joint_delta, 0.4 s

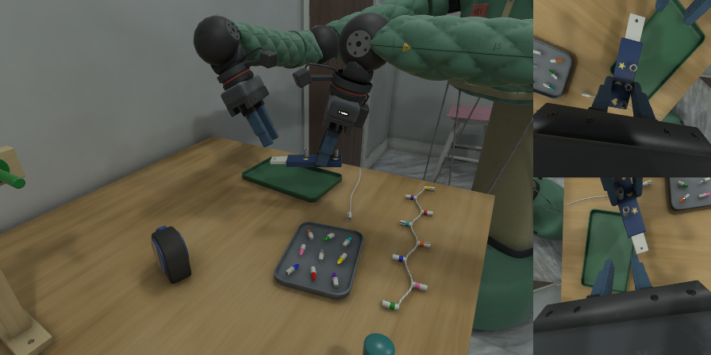R joints 75 -4 -62 49 87 -102 85, 892 223 894, -37 27 -89, 56 83 2, 28. L joints 71 57 -72 106 75 -77 20, 811 310 873, 26 -16 -95, -46 -89 2, 31. Torso joints 597. Camera 1061 847 1132, -22 -86 -46, -96 27 -6

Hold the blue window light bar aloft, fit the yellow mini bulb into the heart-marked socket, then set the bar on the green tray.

R497471510456506506518500 L491524508517522526394490
